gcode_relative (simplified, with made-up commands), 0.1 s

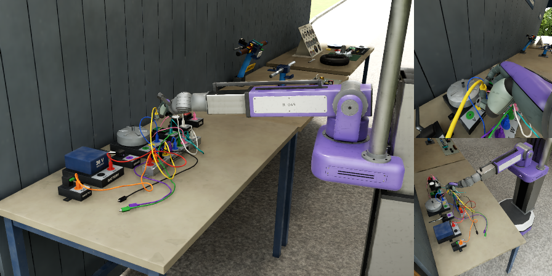R 830 -110 189, 68 -2 -73, 22 -95 23, 0, tips 17 36 105, 20 59 104, 7 33 70, -8 29 64, -17 30 56. Base. Camera 87 1556 805, 27 -89 -37, -95 -30 1

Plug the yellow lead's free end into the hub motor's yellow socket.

G91 G1 X4.9 Y-11.8 Z-6.4 A3.7 B0.0 C-5.4 S0.5
